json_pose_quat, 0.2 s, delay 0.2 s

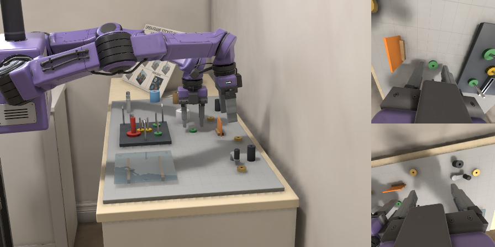R 655 -235 129, 10 -1 -99, -9 -100 0, 88. L 590 -45 44, 0 0 -100, -99 16 0, 46. Base. Camera 230 -1585 574, 20 93 -32, 98 -22 -2
{"right": {"position": [0.655, -0.235, 0.129], "rotation": [0.004, 0.998, -0.046, 0.051], "gripper": 0.088}, "left": {"position": [0.590, -0.045, 0.044], "rotation": [0.000, -0.647, 0.762, 0.000], "gripper": 0.046}, "base": [0.000, 0.000, 0.000]}

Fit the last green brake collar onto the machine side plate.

{"left": {"position": [0.590, -0.045, 0.028]}}
